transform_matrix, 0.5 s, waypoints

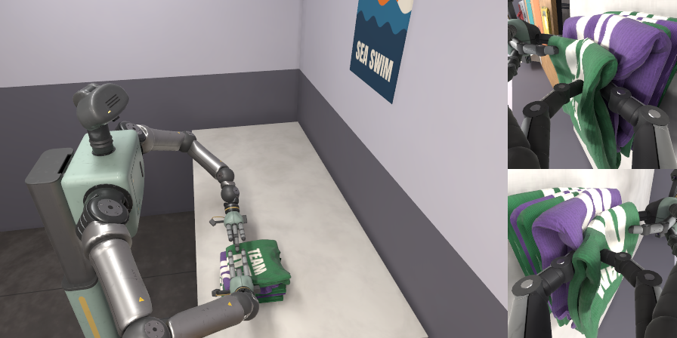R 435 -160 920, 0 87 -50, 0 50 87, 17, tips 0 -20 145, 23 100 132, 0 15 147, -23 98 133. L 444 -16 923, 0 -87 -50, 1 50 -87, 15, tips 0 18 145, 23 -102 129, 0 -15 147, -23 -101 131. Base. Camera 365 -1031 1939, 12 83 -54, 99 -15 -1
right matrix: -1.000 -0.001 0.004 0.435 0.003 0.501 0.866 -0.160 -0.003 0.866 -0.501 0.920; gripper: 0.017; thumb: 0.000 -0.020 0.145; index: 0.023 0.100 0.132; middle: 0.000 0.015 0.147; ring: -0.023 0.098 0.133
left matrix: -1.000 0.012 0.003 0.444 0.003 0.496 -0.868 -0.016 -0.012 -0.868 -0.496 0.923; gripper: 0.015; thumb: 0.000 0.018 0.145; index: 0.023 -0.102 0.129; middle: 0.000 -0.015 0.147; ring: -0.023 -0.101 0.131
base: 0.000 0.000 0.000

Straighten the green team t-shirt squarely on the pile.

right matrix: -1.000 -0.005 0.004 0.434 0.001 0.503 0.864 -0.164 -0.006 0.864 -0.503 0.914; gripper: 0.000; thumb: 0.000 -0.013 0.145; index: 0.023 0.103 0.129; middle: 0.000 0.005 0.147; ring: -0.023 0.102 0.129
left matrix: -1.000 0.012 0.002 0.445 0.004 0.496 -0.868 -0.012 -0.012 -0.868 -0.496 0.919; gripper: 0.000; thumb: 0.000 0.007 0.142; index: 0.023 -0.095 0.136; middle: 0.000 0.000 0.142; ring: -0.023 -0.093 0.137
base: 0.001 0.001 0.000
